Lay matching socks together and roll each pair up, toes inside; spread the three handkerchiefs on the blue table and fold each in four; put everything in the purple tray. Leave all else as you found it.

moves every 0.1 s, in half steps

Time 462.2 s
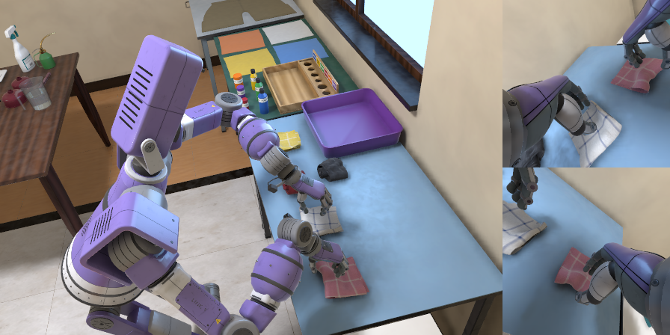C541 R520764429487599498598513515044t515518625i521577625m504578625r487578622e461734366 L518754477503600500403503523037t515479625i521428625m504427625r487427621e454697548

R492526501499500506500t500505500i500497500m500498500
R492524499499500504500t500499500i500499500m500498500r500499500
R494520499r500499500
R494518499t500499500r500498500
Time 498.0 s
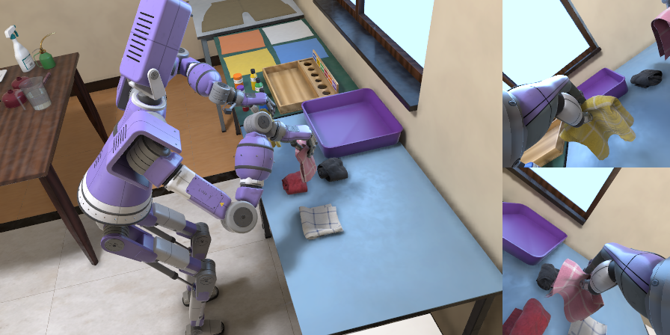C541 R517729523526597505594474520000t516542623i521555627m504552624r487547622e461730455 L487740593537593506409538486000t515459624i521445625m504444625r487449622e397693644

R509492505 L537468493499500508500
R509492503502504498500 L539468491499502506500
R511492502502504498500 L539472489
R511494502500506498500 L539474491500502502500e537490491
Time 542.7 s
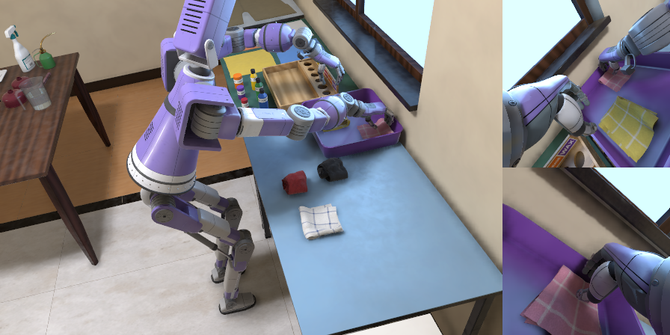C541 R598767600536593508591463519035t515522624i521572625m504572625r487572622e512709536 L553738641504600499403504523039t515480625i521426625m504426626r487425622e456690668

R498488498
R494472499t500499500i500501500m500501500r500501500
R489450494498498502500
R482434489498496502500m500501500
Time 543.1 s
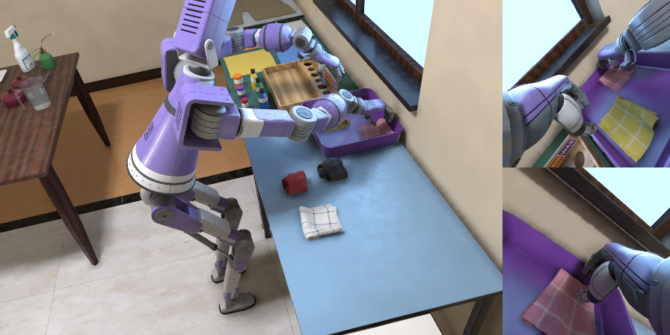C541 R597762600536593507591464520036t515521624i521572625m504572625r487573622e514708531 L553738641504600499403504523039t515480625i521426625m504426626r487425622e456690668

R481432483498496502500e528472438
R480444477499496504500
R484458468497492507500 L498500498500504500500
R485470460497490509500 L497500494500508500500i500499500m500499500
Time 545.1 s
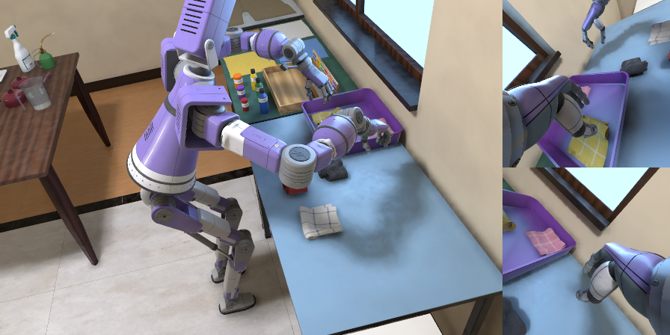C541 R577743537512599506583487554036t515521624i521573625m504573625r487573622e506691460 L535738610501600500419501559046t515483625i521423625m504423626r487422622e455691668

R483500436499490504500e466476455 L462506425500520500500
R483500436499490504500 L462506423500520500500t500502500i500498500r500499500
R482500442497490505500 L462506423500520502500
R482500444497490505500 L464506421500520502500t500501500m500499500r500498500
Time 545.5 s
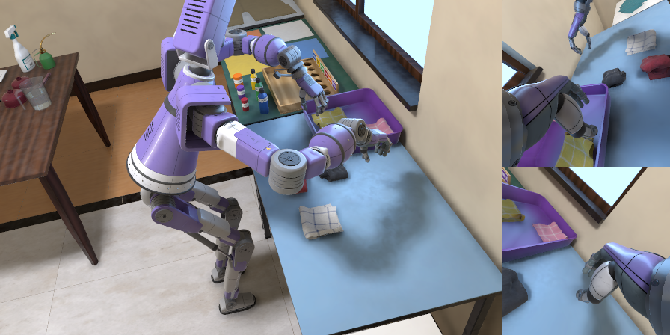C541 R573744524509599506579490560036t515521624i521573625m504573625r487573622e499687452 L528740594501600500428501570049t515485625i521421625m504421626r487421622e459693665

R485500450499490504500 L464508423500520502500t500501500i500499500
R485500452498492502500 L466508425500518502500t500501500m500498500e532504476
R486500458496492503500 L469508428500518502500t500501500
R487500464496492503500 L473506430500518502500t500501500i500499500r500499500
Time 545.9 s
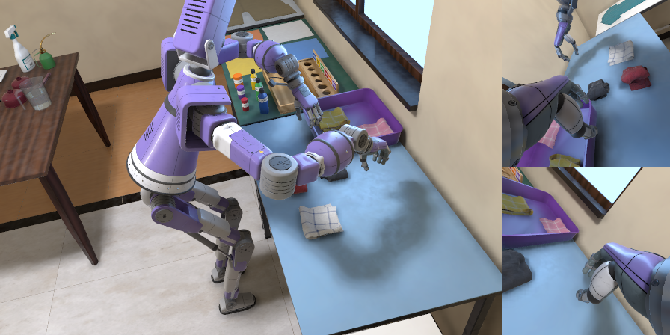C541 R570743514507600504575492565036t515521624i521573625m504573625r487573622e494686447 L521741579500600500438500579051t515486625i521420625m504419626r487420622e466694660

R488500466498494502500 L473510430502516502500t500501500
R488502468498496502500 L474510432502514502500t500502500i500498500r500499500
R486504468498496502500 L473512430502514502500t500501500
R487504472498496502500 L476512431504514501500t500501500m500499500r500499500
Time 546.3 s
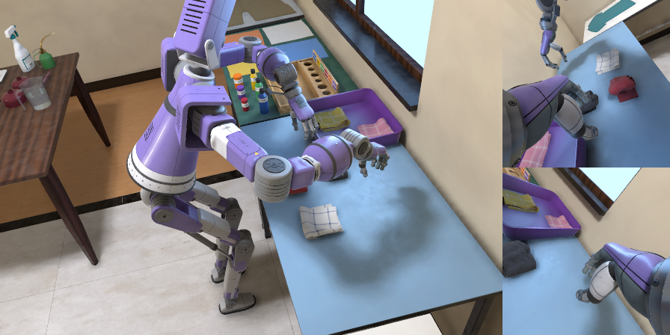C541 R567744507505600503573494568036t515521624i521573625m504573625r487573622e490685444 L516743564499600502447498585054t515488625i521419625m504419626r487419622e474697652

R487504472500496502500 L476514431504514501500
R488504476500496502500 L478514431503512504500t500501500r500499500e538504449
R488506478498496502500 L478516433503512504500m500499500
R489506482498496502500 L478518431504514501500t500501500i500499500r500499500
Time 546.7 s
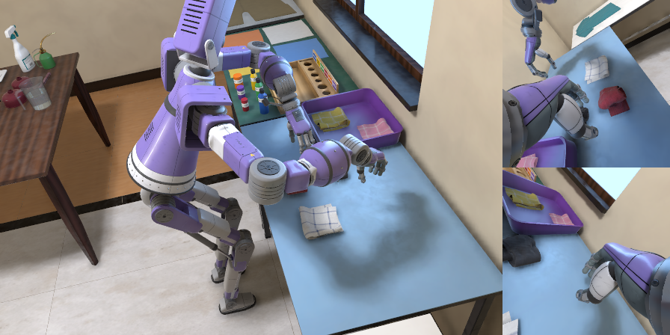C541 R564745502504600503571495571036t515521624i521573625m504573625r487573622e487684442 L511746550497600505456494589055t515488625i521418625m504418626r487418622e482698641

R489506484498496500500 L478518433504514501500
R489504486498496500500 L481516436502512502500
R492504491 L485512450502508502500
R495504497500498502500 L491508471500506500500
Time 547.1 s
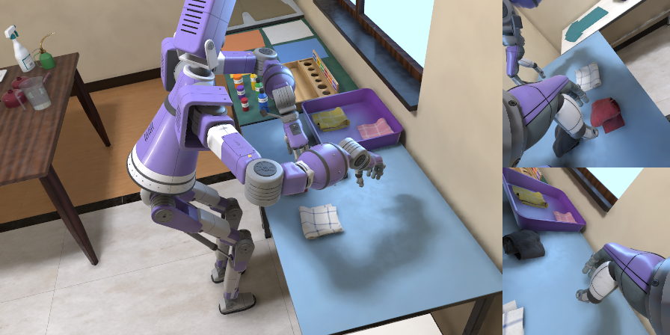C541 R562746499503600502569496572036t515521624i521573625m504573625r487573622e485684440 L507750537497600508463491593056t515489625i521418625m504418626r487417621e487701630

R498502498 L496504487
hold
hold
hold
L499502496502500500500
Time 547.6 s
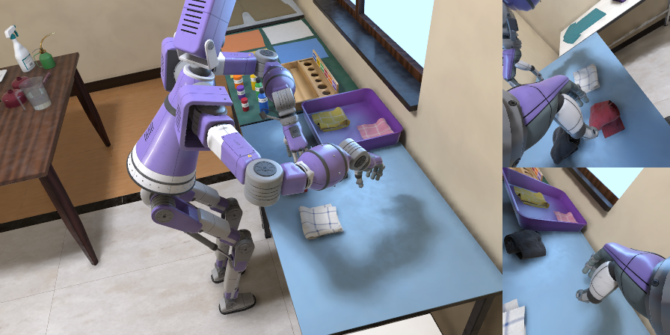C541 R562746499502600502569497573036t515521624i521573625m504573625r487573622e484684440 L506750536497600508465492593056t515489625i521418625m504418626r487417621e487701628

L501504492
L499506484504502501500
L498510476506504501500t500499500i500501500m500501500r500501500
L499512472508506501500
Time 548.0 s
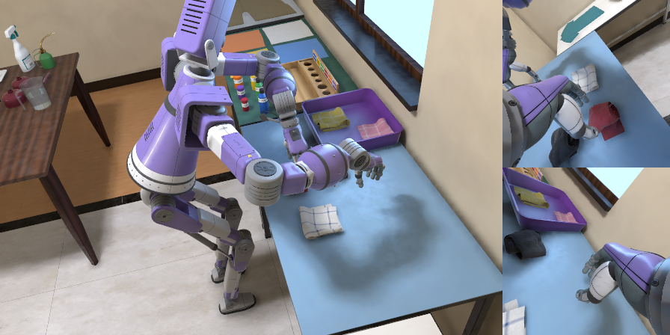C541 R562746499502600502569497573036t515521624i521573625m504573625r487573622e485684440 L506751533496599511466489593056t515488625i521418625m504418626r487417622e489701624

L499514472508506501500
L499516474506504501500i500501500
L500516476506504501500r500501500
L500518478506504501500t501495500i499503500m500502500
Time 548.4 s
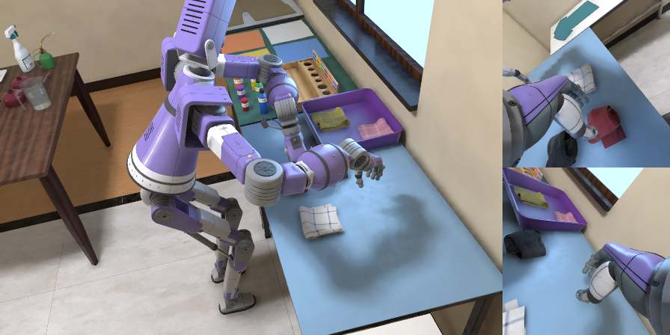C541 R562746499502600502569497573036t515521624i521573625m504573625r487573622e485684440 L506755527496599516470483594054t515488625i521419625m504419626r487418622e491702616

L498518480508504501500t500498500i500502500r500502500e502510467
L499518482508504501500t500496500i500502500e499518470
L499518484508506501500t500500499m500501500e497518472
L500520486506506501500t500501500
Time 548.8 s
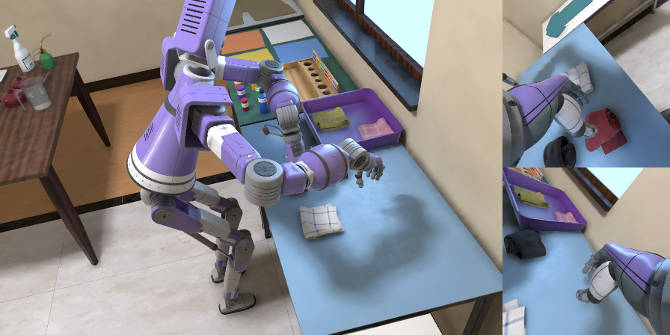C541 R562746499502600502569497573036t515521624i521573625m504573625r487573622e485683440 L506758524496597522473478594049t515484624i521421625m504420626r487420622e491704610

L500520490506504499500t500500499r500501500
L501520492506504499500t500500501i500501500m500501500
L499520494506504501500t500499500r500502500e495516481
L499522496506504501500m500501500e491526483
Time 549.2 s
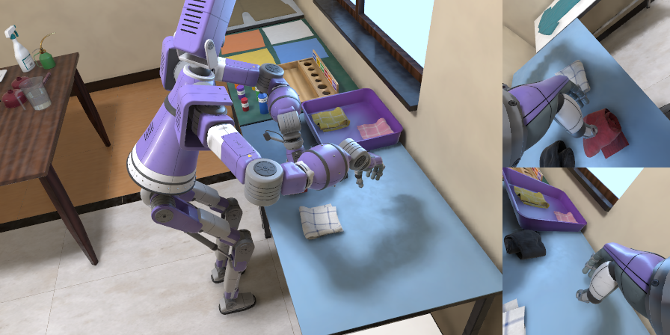C541 R562746499502600502569497573036t515521624i521573625m504573625r487573622e485683440 L506762522497596527476473593048t515485625i521422625m504421626r487421622e491706605

L500524500e488528490
L500524500i500501500m500501500
L500524500r500501500
L500526500t500495500i500503500m500502500
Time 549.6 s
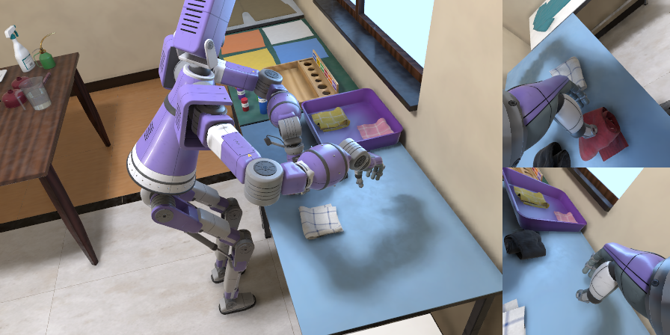C541 R562746499502600502569497573036t515521624i521573625m504573625r487573622e485683440 L506767522497596528477472593047t515484624i521422625m504422626r487422622e489711604

L500524500t500498500i500502500m500502500r500502500e489524498
L500524502498500500500t500497500i500502500r500506500
L498522502t500493499i500505499m500503499r500507500
L500516502496500499500t500499500i500501500m500501500r500503500
